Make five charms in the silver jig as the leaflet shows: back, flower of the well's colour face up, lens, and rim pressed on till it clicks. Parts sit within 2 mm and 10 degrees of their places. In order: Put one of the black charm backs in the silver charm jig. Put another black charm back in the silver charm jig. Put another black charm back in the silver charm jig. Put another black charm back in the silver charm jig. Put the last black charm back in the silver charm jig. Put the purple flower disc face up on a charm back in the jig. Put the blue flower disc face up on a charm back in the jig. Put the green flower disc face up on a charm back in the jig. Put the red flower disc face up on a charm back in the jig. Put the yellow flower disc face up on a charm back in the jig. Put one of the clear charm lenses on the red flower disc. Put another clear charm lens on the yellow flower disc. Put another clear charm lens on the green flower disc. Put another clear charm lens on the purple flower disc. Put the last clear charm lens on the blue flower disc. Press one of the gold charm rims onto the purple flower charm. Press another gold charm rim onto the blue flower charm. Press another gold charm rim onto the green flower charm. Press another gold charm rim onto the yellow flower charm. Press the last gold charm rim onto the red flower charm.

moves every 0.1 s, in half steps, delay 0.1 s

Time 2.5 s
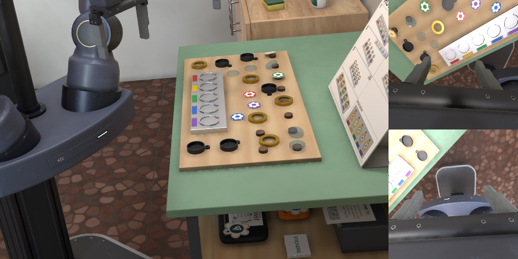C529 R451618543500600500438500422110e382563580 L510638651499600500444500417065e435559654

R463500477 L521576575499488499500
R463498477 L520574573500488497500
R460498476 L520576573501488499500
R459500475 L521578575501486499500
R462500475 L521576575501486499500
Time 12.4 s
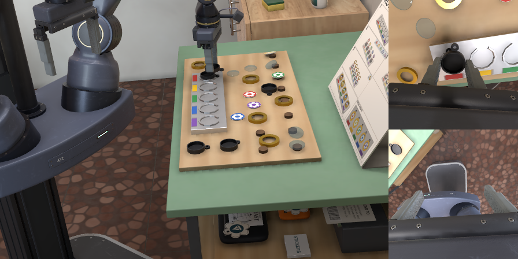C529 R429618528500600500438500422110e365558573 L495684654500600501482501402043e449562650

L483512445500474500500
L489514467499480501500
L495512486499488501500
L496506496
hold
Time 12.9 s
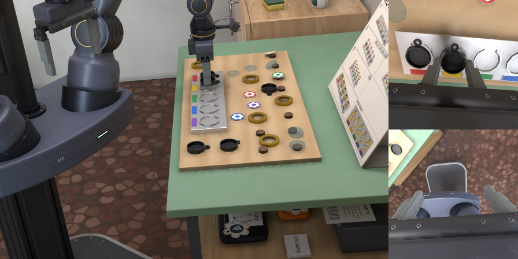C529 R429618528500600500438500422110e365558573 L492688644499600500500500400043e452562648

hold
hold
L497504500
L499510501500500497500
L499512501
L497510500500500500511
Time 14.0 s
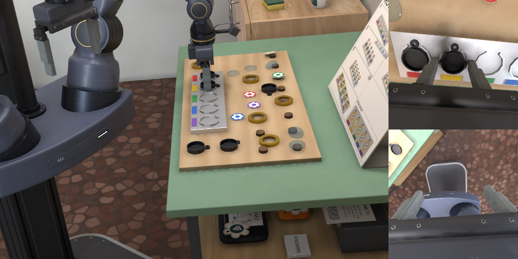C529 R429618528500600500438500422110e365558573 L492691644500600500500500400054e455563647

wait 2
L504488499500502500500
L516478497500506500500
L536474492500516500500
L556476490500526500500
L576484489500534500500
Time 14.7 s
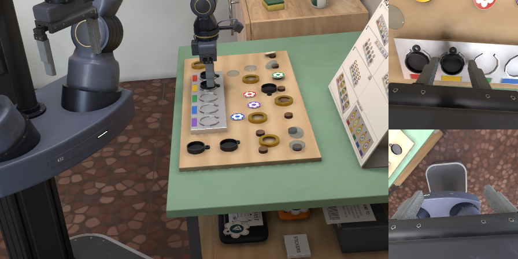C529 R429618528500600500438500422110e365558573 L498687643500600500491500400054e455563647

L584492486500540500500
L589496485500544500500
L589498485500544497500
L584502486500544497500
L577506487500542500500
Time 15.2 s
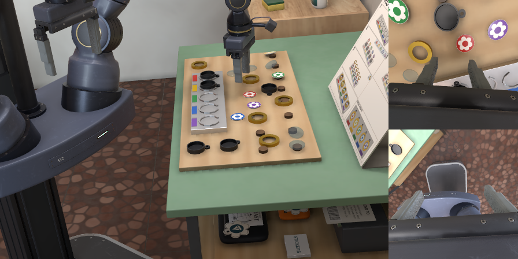C529 R429618528500600500438500422110e365558573 L522685639500600500454500411054e470570644

L560510489500536500500
L544514493499532499500
L523514496500522497500
L510510499501514499500
L501504499
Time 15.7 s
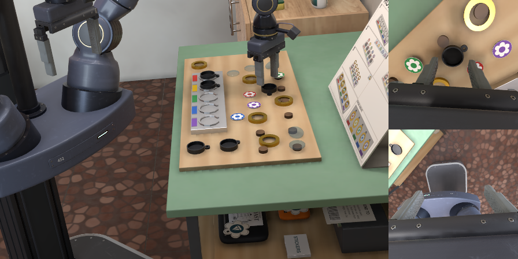C529 R429618528500600500438500422110e365558573 L535689637500600500430500428054e478577643

hold
hold
hold
L497506500499500499500
L497516500
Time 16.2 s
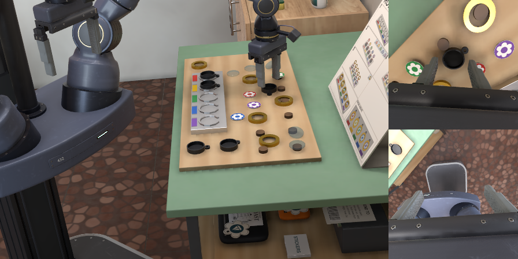C529 R429618528500600500438500422110e365558573 L535690637500600500429500429054e478577643

L497518500
L497516500500500500484
L497510500
hold
L499498499
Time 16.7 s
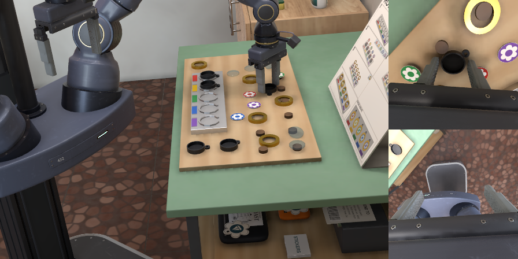C529 R429618528500600500438500422110e365558573 L535694637500600500429500430044e480579642

hold
hold
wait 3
L497486500500496500500
L492474500500490500500
L478464496500474500500
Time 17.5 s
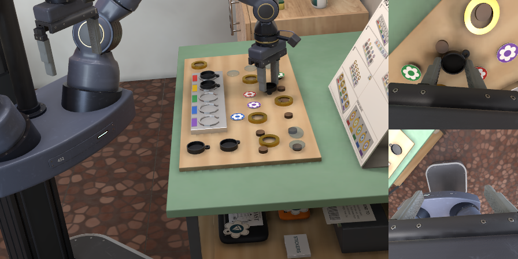C529 R429618528500600500438500422110e365558573 L534691637500600500432500427043e479577642

L459460491500458500500
L441464485500442500500
L427476482500430500500
L420488480500426500500
L419494481500426500500
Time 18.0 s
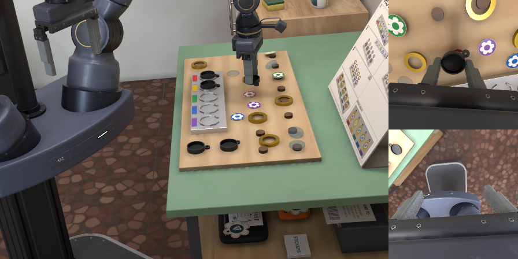C529 R429618528500600500438500422110e365558573 L519684633501600500481500402043e466568641

L419498481499426501500
L419500481499424501500
L423502483500426500500
L427506484500426500500
L441510485500432500500
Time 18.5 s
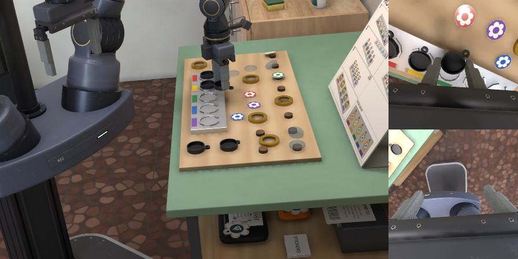C529 R429618528500600500438500422110e365558573 L498685628501600500549500413043e455562641

L458512489500444500500
L473512494500462500500
L487510498499478501500
L496504498499490501500
L497500500500496500500
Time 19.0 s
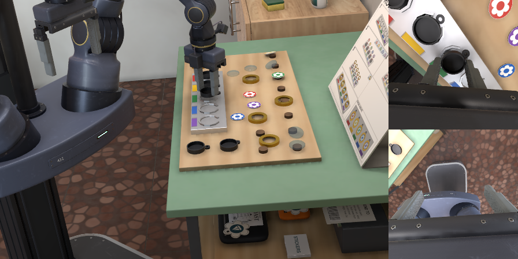C529 R429618528500600500438500422110e365558573 L492688627500600500574500432043e455562639

hold
hold
L499504501
L499510501
L497512500
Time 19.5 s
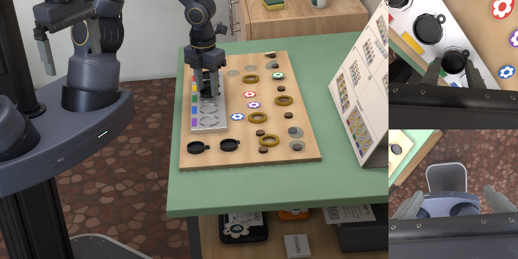C529 R429618528500600500438500422110e365558573 L492689627500600500574500432043e456562638

L497510500500500500511
L497506500
hold
hold
hold
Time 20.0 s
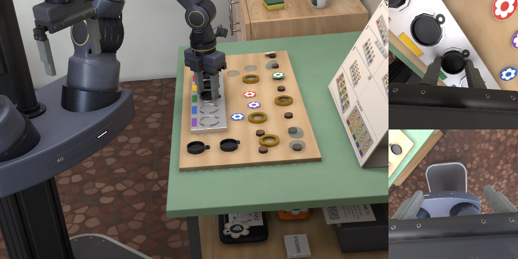C529 R429618528500600500438500422110e365558573 L492691627500600500574500433054e457563637

hold
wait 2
L500484497
L501470489
L505470461
L510480430500502500500
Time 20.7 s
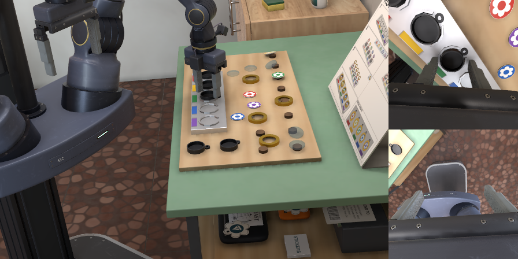C529 R429618528500600500438500422110e365558573 L492687625500600500574500433054e454561638

L513490406500504500500
L515494393500506500500
L516496389500506500500
L516498392499504499500
L516500389499504499500
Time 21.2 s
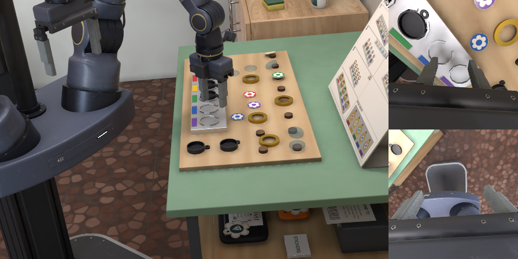C529 R429618528500600500438500422110e365558573 L497685598500600501571501430054e460564622

L516500392499506499500
L514502396500506500500e521524439
L514504404500504500500
L513510424497504500500
L508514442497504500500
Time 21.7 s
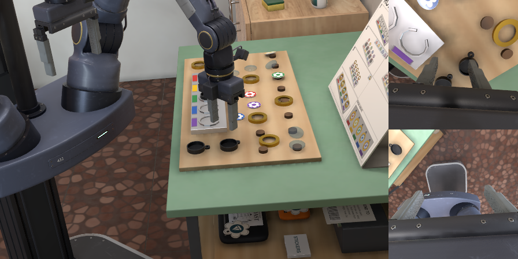C529 R429618528500600500438500422110e365558573 L502686570500600501568501427054e465570606

L503516468
L501514489
L500508497
hold
hold
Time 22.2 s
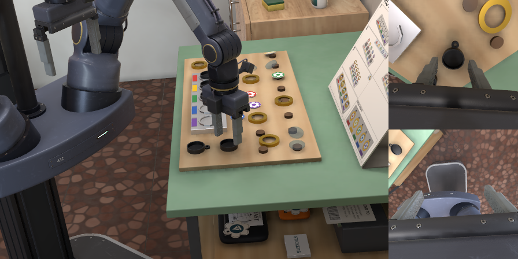C529 R429618528500600500438500422110e365558573 L503690564500600500567500426054e466573601

hold
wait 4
L497506503
L498514504
L499518501
L499516501500500500484
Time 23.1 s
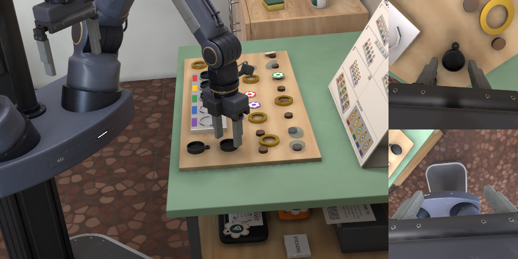C529 R429618528500600500438500422110e365558573 L503693564500600500567500426054e467574600

L499510501
hold
hold
hold
hold
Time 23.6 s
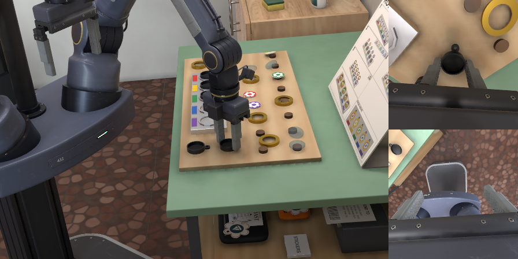C529 R429618528500600500438500422110e365558573 L503694564500600500567500426043e468575600

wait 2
L499486501500504500500
L495472507500508500500
L489460523500518500500
L482456543500528500500
L475466565500538500500
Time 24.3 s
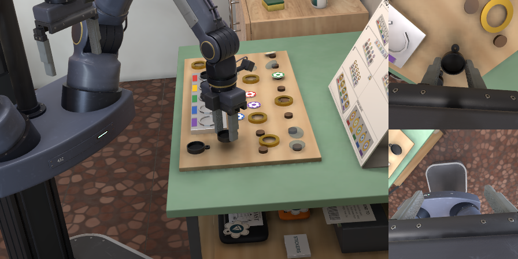C529 R429618528500600500438500422110e365558573 L501687569500600500556500417043e465570608

L470482580500546500500
L468494582500550500500
L470502578501548499500
L475510562503542500500
L480514547501536501500
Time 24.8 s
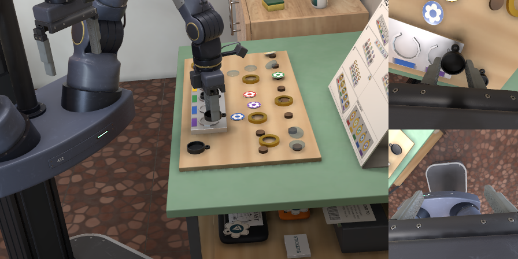C529 R429618528500600500438500422110e365558573 L493686589500600500517500401043e461564624

L489514526500526500500
L494512511500514500500
L497506503500506500500
hold
hold
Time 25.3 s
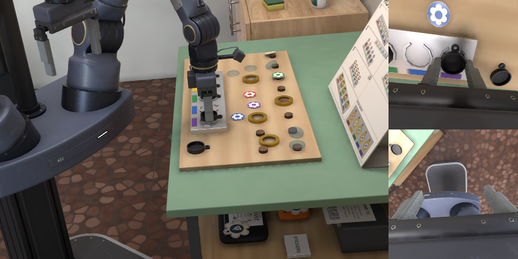C529 R429618528500600500438500422110e365558573 L492688593500600500503500400043e462565626

L497504500
L497508500
L499510501
L499510501500500500511
L497506500
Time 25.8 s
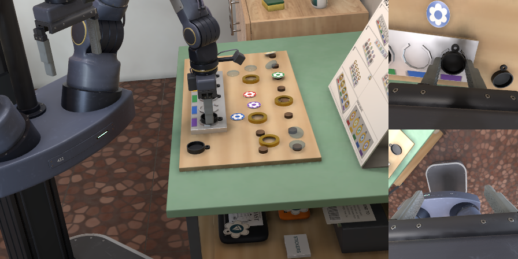C529 R429618528500600500438500422110e365558573 L492691593500600500503500400043e464566624

hold
hold
hold
hold
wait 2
L497484497
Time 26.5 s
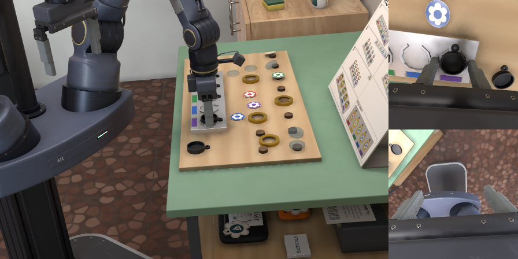C529 R429618528500600500438500422110e365558573 L492691593500600500503500400054e464566624

L494470487
L484470458500496500500
L474480426500494500500
L467492406500492500500
L466500402500490500500
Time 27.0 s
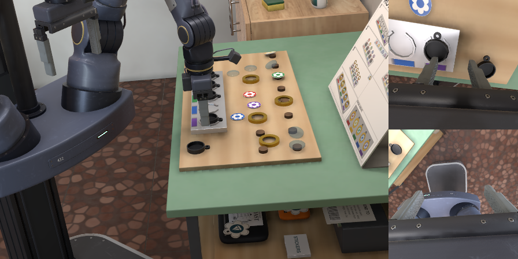C529 R429618528500600500438500422110e365558573 L488686579500600500507500400054e461565618

L471508419500490500500
L478514442499494499500
L486516467499496499500
L492516485500496500500
L497510497
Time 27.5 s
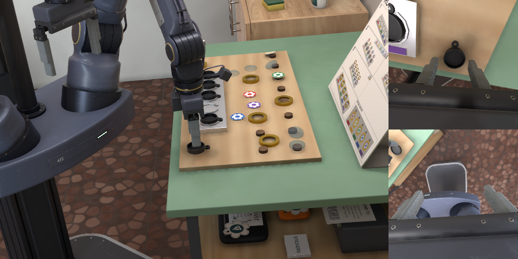C529 R429618528500600500438500422110e365558573 L483689564500600501513501401054e461568606

hold
hold
L500506500
L500514500
L499518501
L499514501500500500484
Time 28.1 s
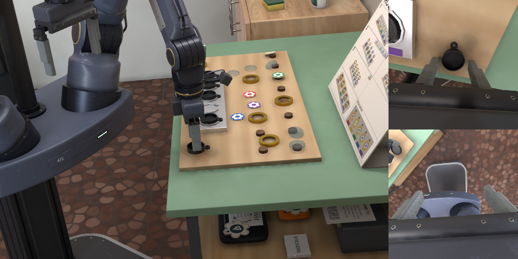C529 R429618528500600500438500422110e365558573 L483692564500600500514500401054e462569603

L499510501
hold
hold
hold
hold
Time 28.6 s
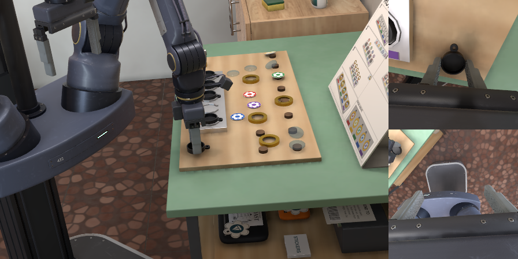C529 R429618528500600500438500422110e365558573 L483694564500600500514500401043e462570602

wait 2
L500486503
L501470510500502500500
L504458531500504500500
L508458554500506500500
L515470577500508500500
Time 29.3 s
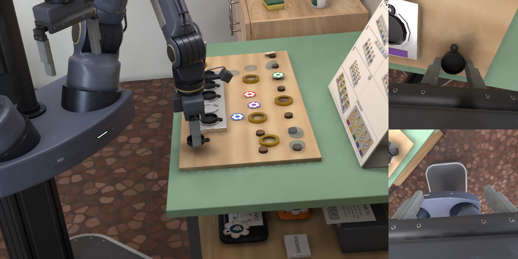C529 R429618528500600500438500422110e365558573 L484688569500600500511500401043e460566612

L519482596500508500500
L520492600500508500500
L520498600500510500500
L519502596501510499500
L516504590501510499500
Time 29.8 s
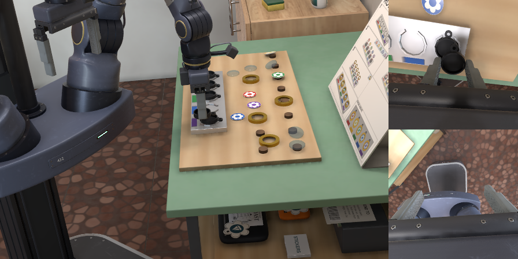C529 R429618528500600500438500422110e365558573 L489684595500600499503499400043e458563631

L512508570503508500500
L510512553500506500500
L505514533500504500500
L501512516500504500500
L498506504501502499500
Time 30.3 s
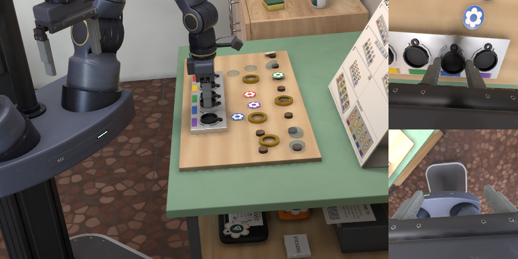C529 R429618528500600500438500422110e365558573 L492688610500600500497500400043e459563636

hold
hold
hold
L500504500
L499508499
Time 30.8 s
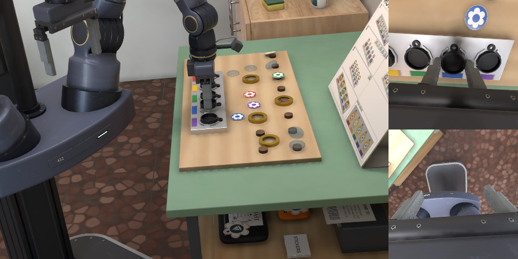C529 R429618528500600500438500422110e365558573 L492689610500600500496500400043e459563635

L497510500
L497510500500500500511
hold
hold
hold
